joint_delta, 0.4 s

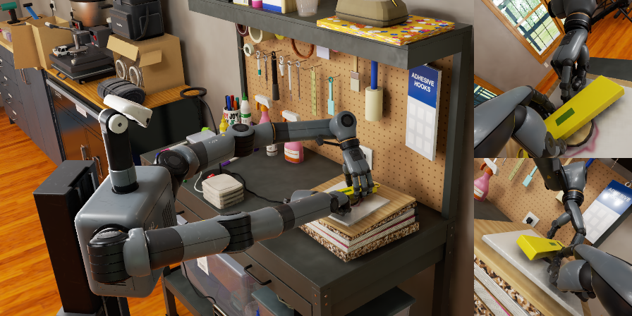R joints 96 -10 -95 33 -85 15 -165, 562 390 95, 23 33 -92, 53 75 40, 0, tips 35 77 94, 30 110 120, 6 40 65, -13 37 60. L joints 59 74 -64 37 -47 82 88, 606 494 131, 2 2 -100, -47 88 1, 39, tips 17 -19 123, 26 -74 125, 6 -74 124, -15 -74 121. Torso joints 681. Camera 645 -1255 1115, -21 88 -44, 98 19 -8

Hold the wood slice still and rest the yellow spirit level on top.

R496495504492505506486500t500500499i500495502m500499500r500500500 L496492499492501497495485t502474493i499515497m500508498r500504499
